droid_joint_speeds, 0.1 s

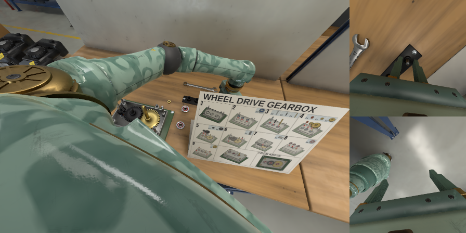R joints 170 38 108 132 30 10 -111, 120 -527 129, 0 -1 -100, 1 -100 1, 110. L joints 79 13 -91 62 106 -93 42, 551 84 33, 0 0 -100, -59 -80 0, 28. Torso joints 370. Base. Head 40 60. Camera 106 43 539, 38 32 -87, 64 -77 0

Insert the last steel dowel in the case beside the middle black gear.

[0.00, 0.00, 0.00, 0.00, 0.00, 0.00, 0.00, 0.00, 0.00, 0.00, 0.00, 0.00, 0.00, 0.00, 0.00, 1.00, 0.000, 0.000, 0.000, 0.00, 0.00, 0.00]
